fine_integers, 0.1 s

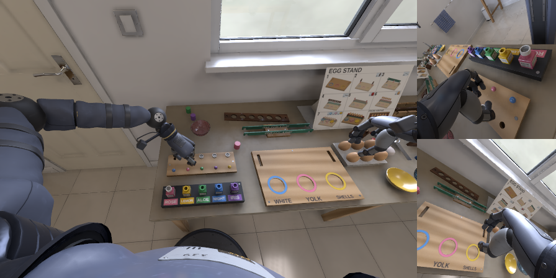R 439 -380 1034, 0 0 -100, 100 0 0, 29, tips 15 25 124, 23 69 125, 6 69 125, -10 40 66, -22 39 59. L 419 160 826, -1 0 -100, 35 94 0, 17, tips 17 -25 107, 17 -70 108, 6 -43 74, -10 -40 66, -21 -39 59. Base. Head 9 53. Camera 123 12 1397, 60 9 -79, 15 -99 0
43904,-38024,103427,-22211,-22195,-21,2918,1477,2478,12429,2333,6889,12502,624,6903,12496,-987,3990,6601,-2164,3884,5932,41919,15981,82562,-5579,-30858,-38,1679,1676,-2463,10680,1694,-6953,10756,644,-4331,7417,-986,-4016,6569,-2104,-3879,5931,0,0,0,1553,9184

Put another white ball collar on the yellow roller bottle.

43933,-38037,103348,-22202,-22185,-17,2910,1464,2485,12428,2341,6874,12486,622,6909,12493,-992,3997,6564,-2147,3884,5934,44838,15502,81350,-4909,-30998,92,1678,1661,-2368,10677,1687,-6930,10759,642,-4330,7424,-988,-4015,6575,-2157,-3881,5943,-8,0,-3,1549,9182
